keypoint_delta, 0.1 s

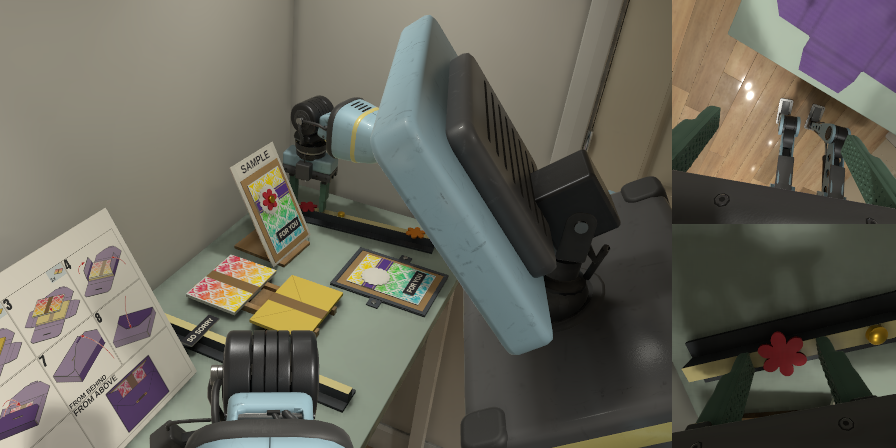R -13 755 1302, 0 100 1, 93 1 -36, 57. L -26 587 383, 0 100 0, 15 0 99, 110. Base. Camera 795, 3 53 85, 100 -6 0

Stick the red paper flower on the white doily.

R500503500 L500500500 B500500500
